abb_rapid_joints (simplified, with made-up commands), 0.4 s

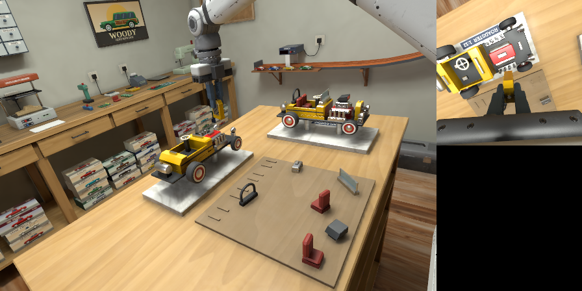R joints 14 45 61 1 73 5, 716 -158 231, -1 1 -100, -32 -95 -1, 15. Torso joints 543. Camera 213 403 451, 62 -66 -43, -77 -62 -15
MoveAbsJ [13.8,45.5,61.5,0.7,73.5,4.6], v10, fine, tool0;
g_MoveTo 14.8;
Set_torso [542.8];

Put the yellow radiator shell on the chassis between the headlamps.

MoveAbsJ [16.7,59.6,44.5,0.2,75.8,-16.6], v300, fine, tool0;
g_MoveTo 0.0;
